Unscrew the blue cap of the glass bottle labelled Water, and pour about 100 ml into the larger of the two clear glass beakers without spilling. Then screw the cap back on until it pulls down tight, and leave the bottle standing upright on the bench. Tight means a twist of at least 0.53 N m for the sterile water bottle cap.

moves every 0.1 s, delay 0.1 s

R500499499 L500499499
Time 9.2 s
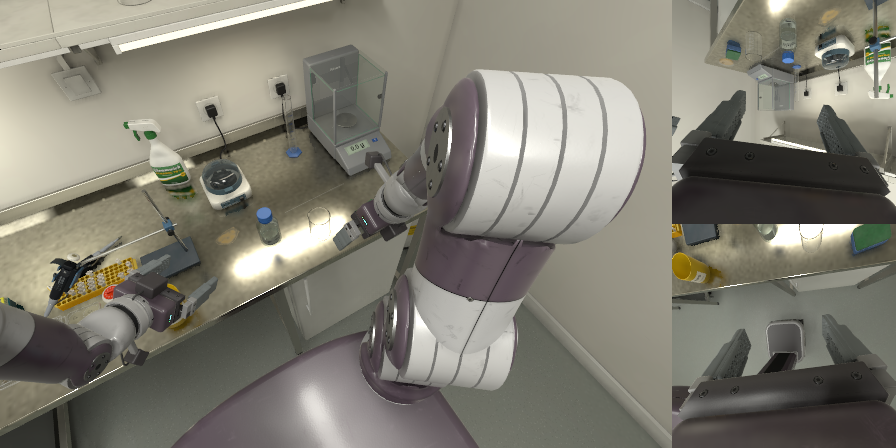C554 R510637344466591522580516558094e524533286 L429644325524555580409485538094e425546261

R496503503501501499500 L496501501500501503500
R489509510502503497500 L491503503500502509500
R481515517503506495500 L484505505499503515500
R473520522505509494500 L479506507497504521500
R466523523507510494500 L475507508496505524500
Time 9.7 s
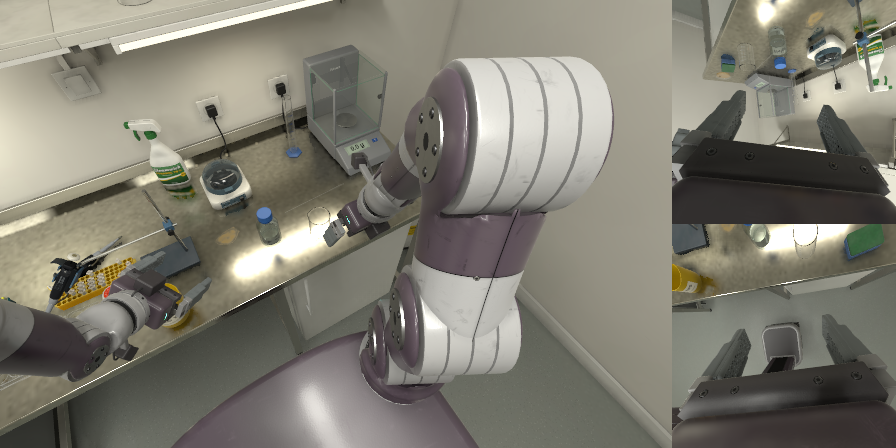C554 R505641348471592526583511554094e523534291 L425645326519558579413473540094e424546262

R463524521508511495500 L474507507495506525500
R461524517509511496500 L473506505494508526500
R461524513511511497500 L474505504492509526500
R462525509512511498500e470533507 L476504503491509525500e503501501
R462526508513511499500 L478503502489510524500
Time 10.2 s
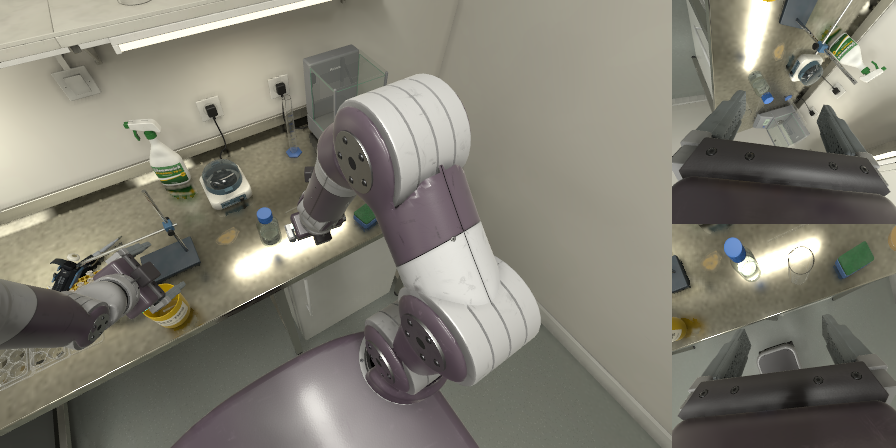C554 R485655359487589543593496536094e511545303 L411649330499570571440443556094e427547261

R461528508514511499500 L480503501488511523500
R463530507515510499500 L483502501487513521500
R465533506517510500500 L486501500485515519500
R466534505518510501500 L489500499484516517500
R470532504518508501500 L493499498485516514500
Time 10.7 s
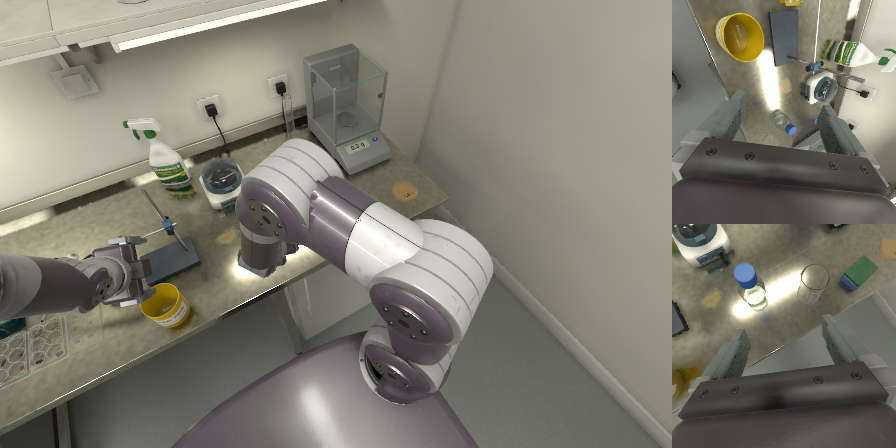C554 R463673364502573568598487511094e488566308 L400651331483582554486444581094e428547263

R473531505518507502500 L497498498486516511500
R477527506516506502500 L501498499488515508500
R485520505512504502500 L504499500491512505500
R491513504509502502500 L504499500494508503500
R493511504507502502500 L505498498495507501500
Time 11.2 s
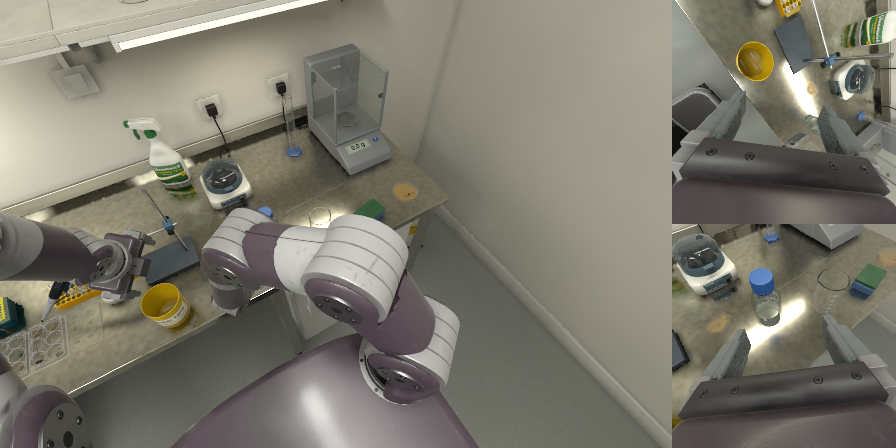C554 R451688367511552585599488495094e470593306 L400651330481590540518463591094e427542270

R493511504507502502500e493526499 L506498498495507500500e499498504
R492511504507502501500 L505498500495507500500
R492512505507503501500 L508499500494509501500
R488517513512505503500 L509496501493513501500
R486526519517508504500 L512497500491517500500
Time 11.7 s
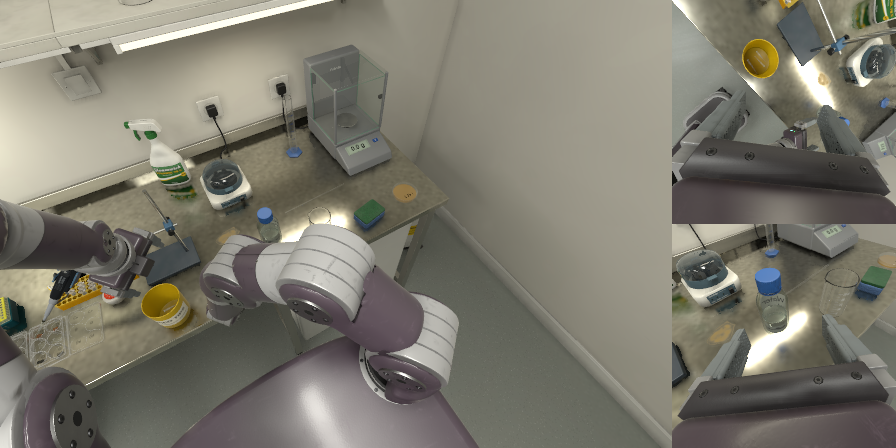C554 R447694370514542590599490489094e465608306 L401651330483592534530472591094e427542272

R491524518516508504500 L513496501492516500500
R498518513512506503500 L511497500494512500500
R502509506507503502500 L507498499497506499500
R502502501503501501500
hold
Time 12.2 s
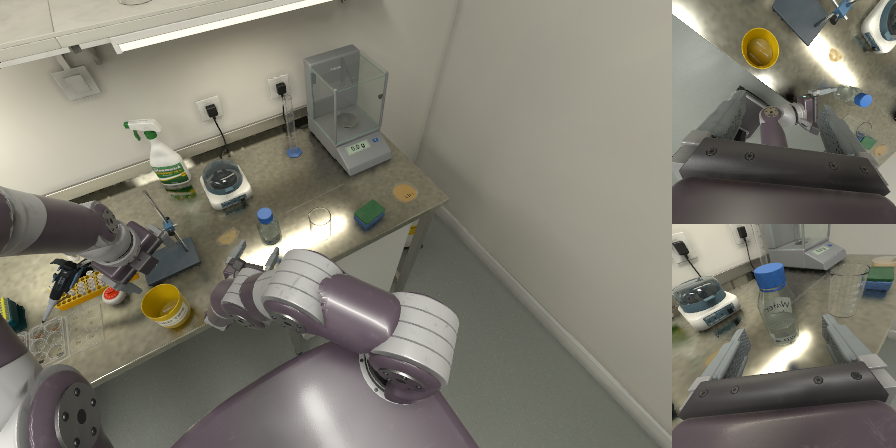C554 R443705378525521595597500475094e463636307 L406650330490596526550482585094e428542272

hold
hold
hold
R502499500
L502498499
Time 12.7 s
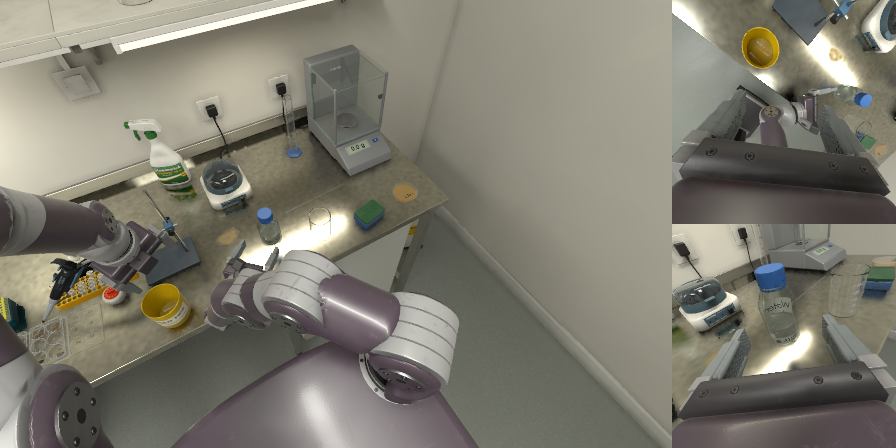C554 R442705378525521595597500475094e463636307 L406650330491596526550482585094e428542273

hold
hold
hold
R501507507
R501515515
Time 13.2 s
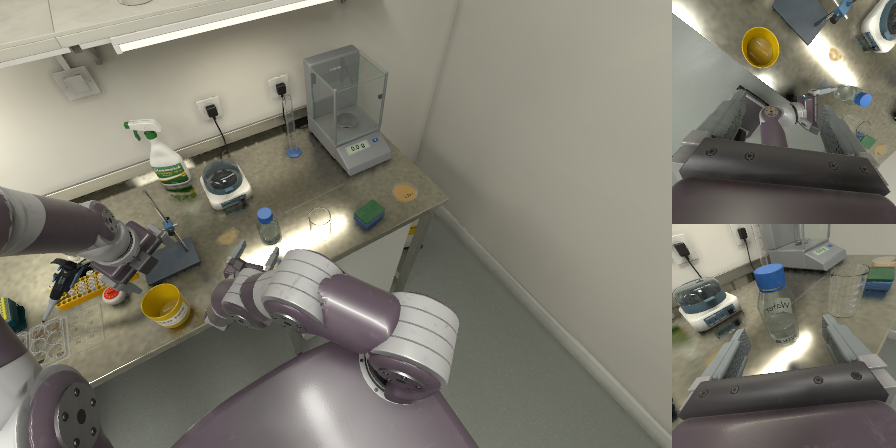C554 R442705378525521595597500475094e463636307 L406650330491596526550482585094e428542273

R502519524
R503519530
R505514531
R507507529
R507503526
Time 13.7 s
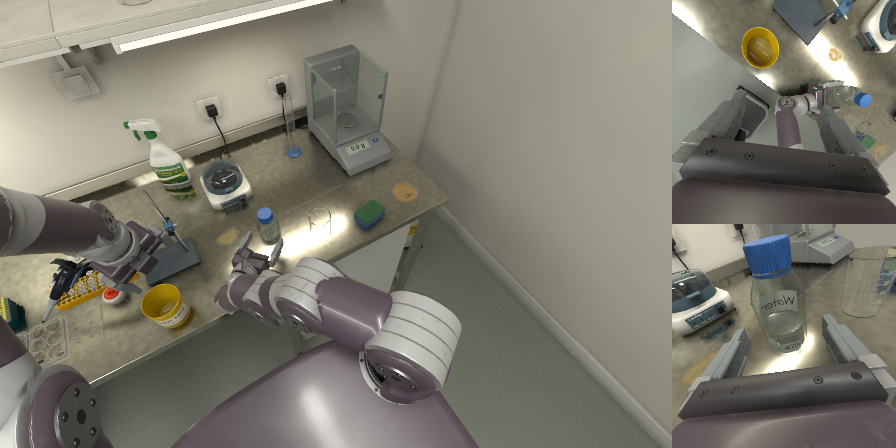C554 R444714393525520595597500474094e468650313 L406650330491596526550482585094e428542272

R507501524
R506500521
R505499518
R503499510
R502499503
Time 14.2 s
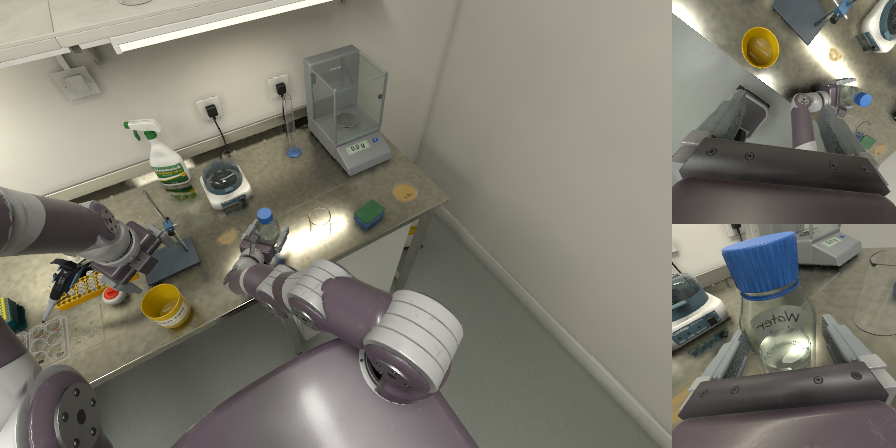C554 R447715405525520595597500475094e472656319 L406650330491596526550482585094e428542272

hold
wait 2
R501499499
R501499499500500500460 L501499499500500500474
R501499499500500500460
R501499499500500500460
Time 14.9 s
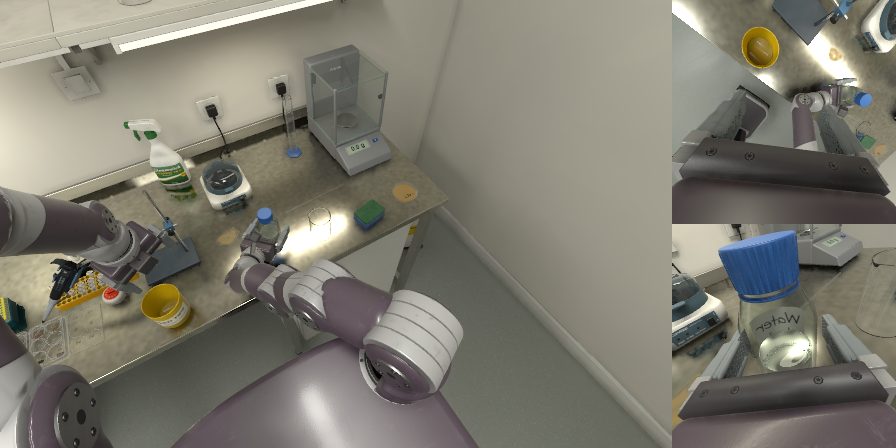C554 R447715405525520595597500475088e473656319 L406650330491596526550482585085e428542272

R501499499500500500490
R501499499500500500490 L505501504500502501500
R501499499500500500490 L512503512499504501500
R501494499 L520506521499506500500
R501486500 L528509529499506499500
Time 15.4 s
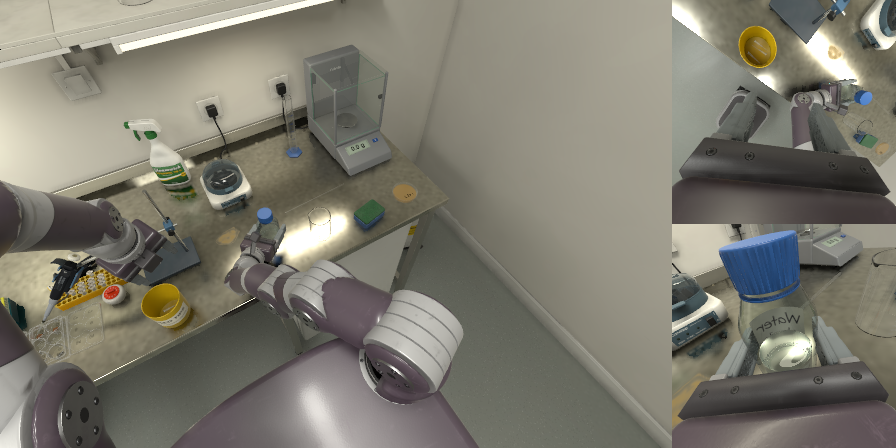C554 R447715405525520595597500475070e473656320 L409651333491596525553483583068e429543275

R503479496502500500500 L533511534499506499500
R508476487507500500500 L535510536499506499500
R511480481510500500500 L535510536499506499500
R512486479512501500500 L535511536500506499500
R511491481511501499500 L535511536500507499500
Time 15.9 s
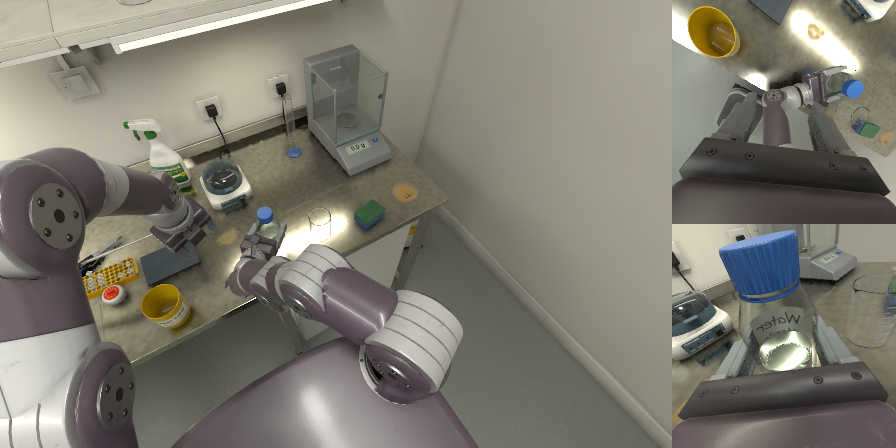C554 R449707401524515596597501476070e471646318 L423656349494597523561485578068e435552288

R509493486509500499500 L535511537499507499500
R505496492505500500500 L533512536500506499500
R502497496 L532514534500506499500
R501498498501500500500 L528517530500506499500
L523520526500506499500
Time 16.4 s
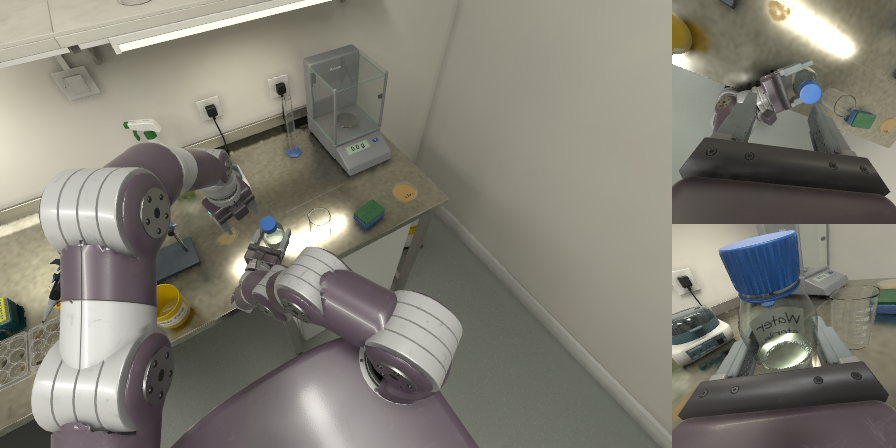C554 R453704394525501597597504475070e472649315 L443664370499598521570486570068e443568301

L516523520501507499500
L508527513501506500500
L503527508501506501500
L501523505501506501500
L500515502501505500500
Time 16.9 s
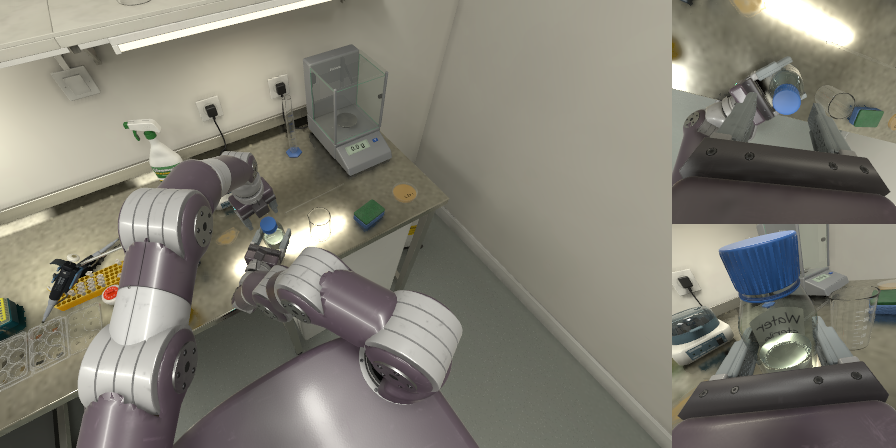C554 R453705394524500597597504476070e472649314 L451677381501598520578487561068e447585309

L500506500
hold
L500499498
hold
hold
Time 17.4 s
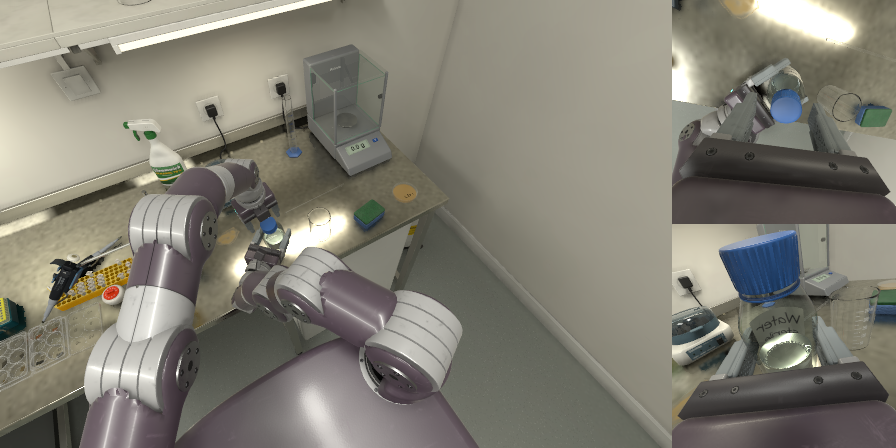C554 R453704394524500597597504476070e472649315 L451682382502598521581486558068e446589311

hold
R500498498 L500498498
L500498497
R500497498
hold
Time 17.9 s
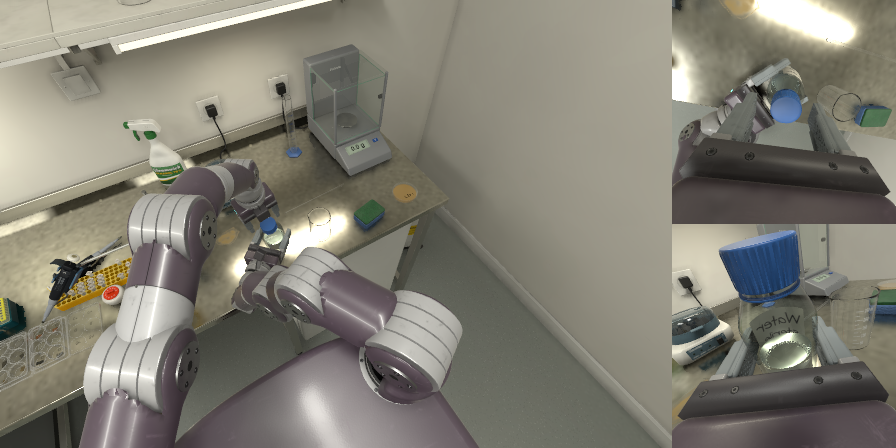C554 R453704394524500597597504476070e472649314 L451681382502598521580486558068e446588310

hold
L504506499
L507513499
L506515500
L504513501
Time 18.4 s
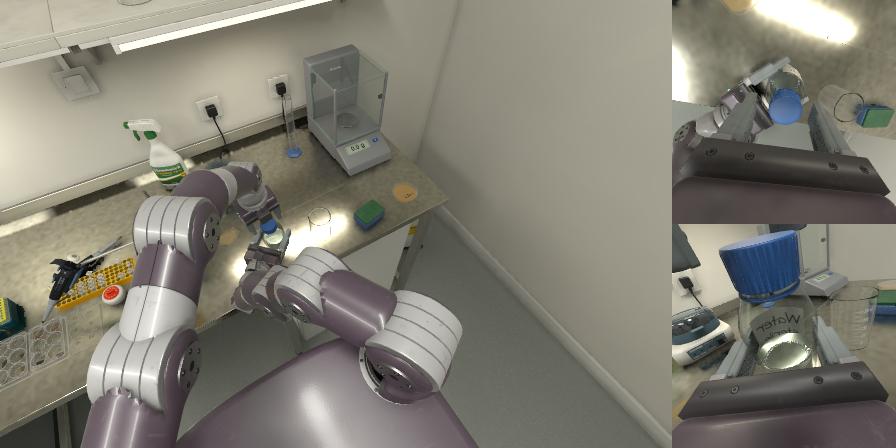C554 R453704394524500597597504476070e472649314 L452684382502598521580487558068e447590311

L502507499
hold
hold
hold
L500499499500500500460
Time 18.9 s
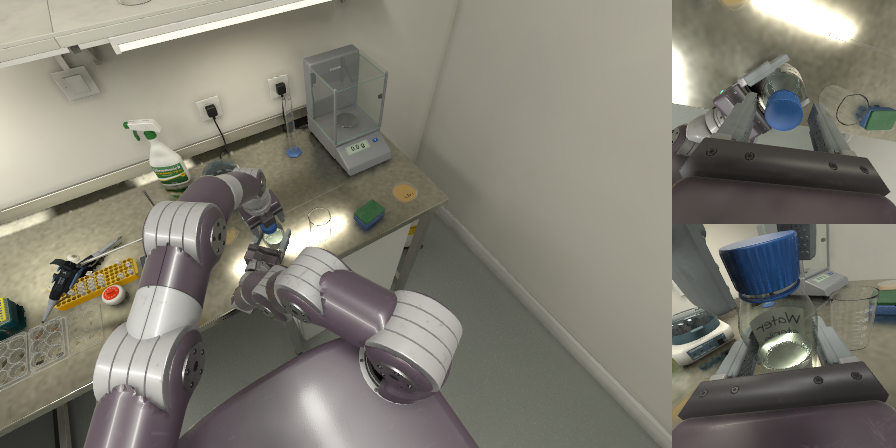C554 R453704394524500597597504476070e472649314 L453688382502598521580486558068e448594312

L500499499500500500460
L500499499500500500460
L500498499500500500490
L500498499501500500490
L500499499501500500490
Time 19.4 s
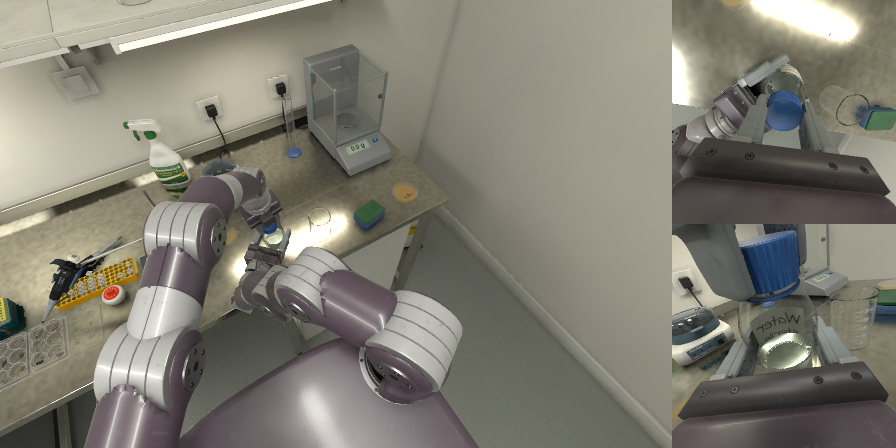C554 R453704394524501597597504476070e472648314 L453688382502598520581487558042e448594312

L500499499500498500500
L500498499500489498500
L500498499501477496500
R501498498 L500498498500465493500
L500498498500455491500
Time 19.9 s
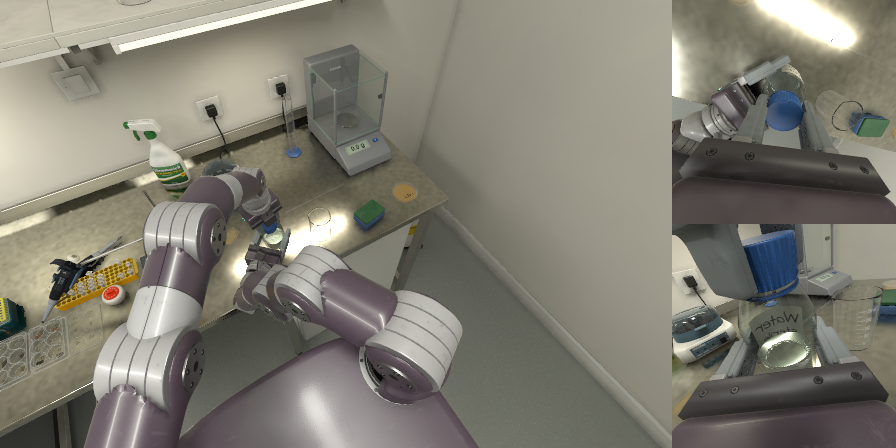C554 R452704394521500598598505479070e473648314 L453688382501598521571484569042e448594312

L500498498500450490500
L500498498500449490500
R500498499500501499500 L500498498500449490500
L500498498500450490500
L500499498500450490500
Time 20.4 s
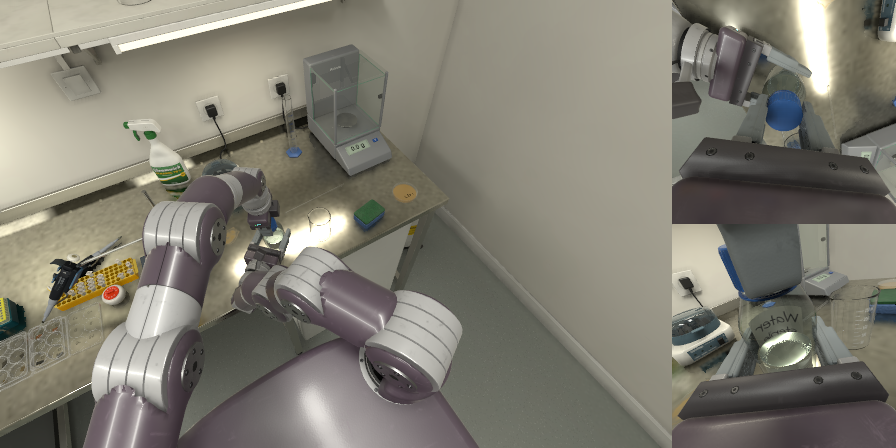C554 R453704394524500597597505476070e472649314 L453688382501598521487480597042e448594312

L500498499500450490500
L500498499500450490500
L500498499500450490500
L500499498500451490500
L500498498500450490500
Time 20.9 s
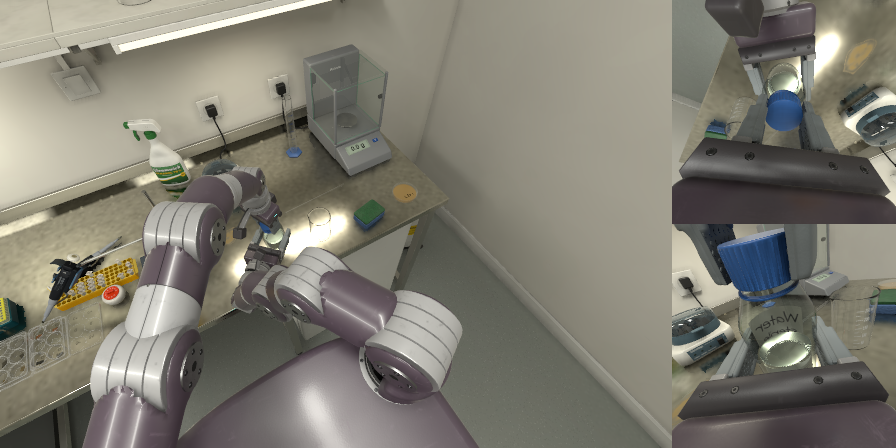C554 R453704394524501597597505476070e472649314 L453688382502598520416490553042e448594312

L500498498500450491500
L500498499500450491500
L500499499500449490500
L500499498500449490500
R501498498 L500498498500450491500
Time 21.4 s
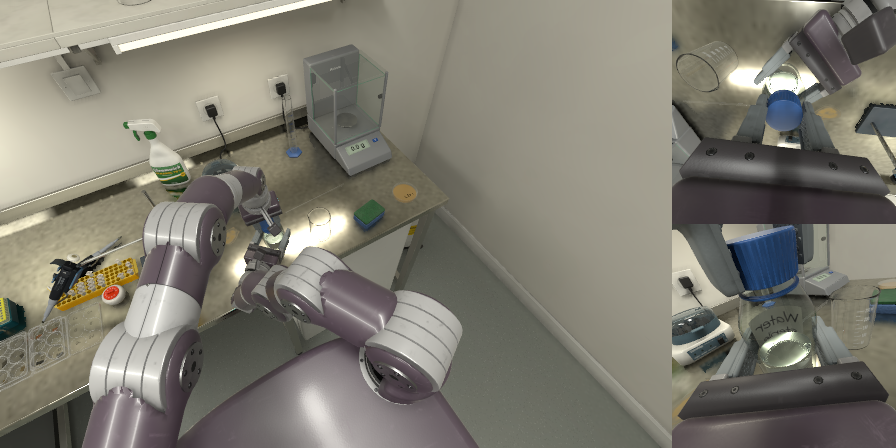C554 R453704394524501597597505476070e472648314 L453688382502598520412511454042e448594312

L500498498500450491500
L499498498500450490500
L499499498500449490500
L499499499500450491500
L500498499500449491500
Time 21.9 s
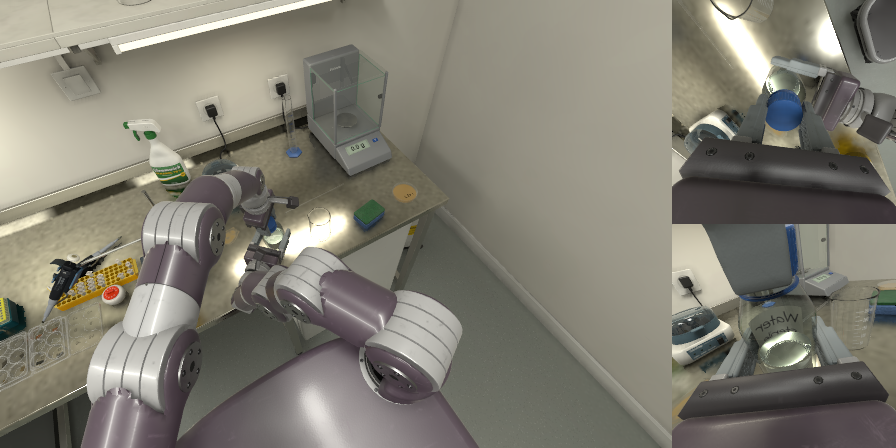C554 R453704394524500597597504476070e472649314 L453688382502598520489520403042e447594312

L500498498500449491500
L499498498500450491500
L499498498500451491500
R501498499500501499500 L499498498500453491500
L500496498500471495500
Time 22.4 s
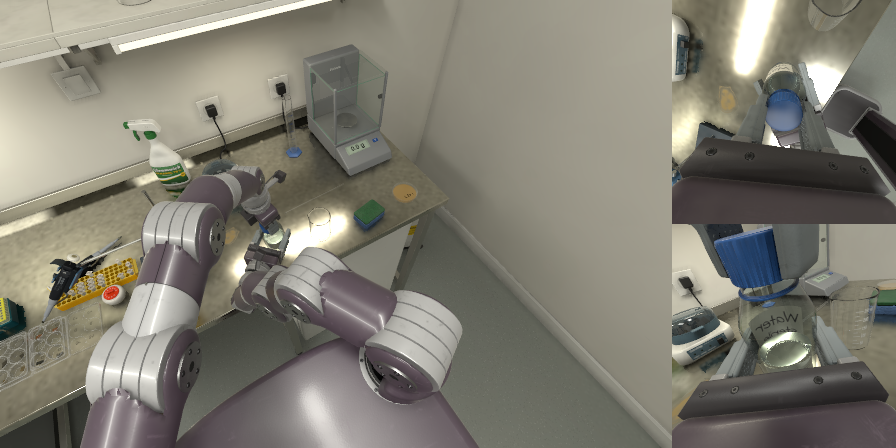C554 R453704394524500597597504476070e472649314 L453687382502598520569513429042e447594312

R500498499 L500495497500489498500
hold
L500498498
hold
L500498499
